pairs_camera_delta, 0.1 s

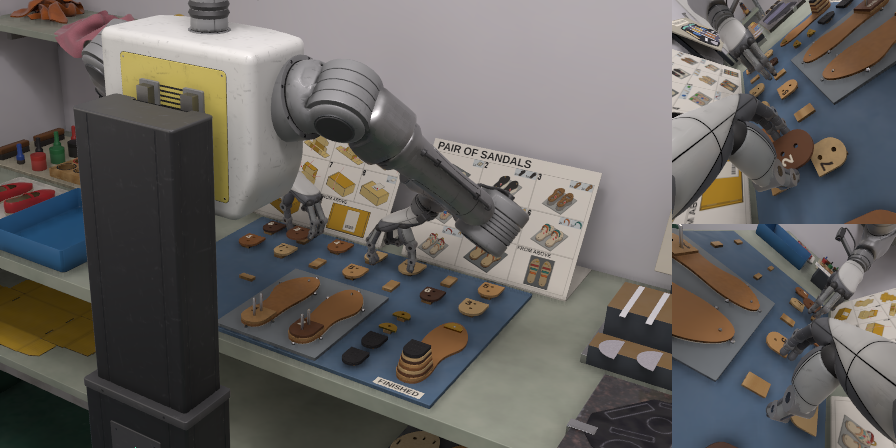R 127 87 2082, -3 91 40, -85 -24 47, 74, tips 11 6 134, 25 95 135, 7 96 135, -11 44 71. L -85 14 2236, -3 91 42, -85 -24 47, 51, tips 13 -17 134, 26 -84 135, 6 -84 135, -11 -45 62. Base. Camera 989, 3 -91 -41

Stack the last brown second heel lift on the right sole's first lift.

R: position x=+31 y=-14 z=+38 rotation rx=+0.3 ry=+0.3 rz=-0.2 grip=-1 thumb thumb_x=+0 thumb_y=+0 thumb_z=+0 index index_x=+0 index_y=+0 index_z=+0 middle middle_x=+0 middle_y=+0 middle_z=+0 ring ring_x=+0 ring_y=+0 ring_z=+0 | L: position x=-12 y=+15 z=-52 rotation rx=-0.5 ry=+0.1 rz=-0.1 grip=-15 thumb thumb_x=+1 thumb_y=-21 thumb_z=-4 index index_x=-1 index_y=+11 index_z=-2 middle middle_x=+0 middle_y=+12 middle_z=-3 ring ring_x=+0 ring_y=-1 ring_z=-1 | base forward=+0 left=+0 turn_left=+0.0
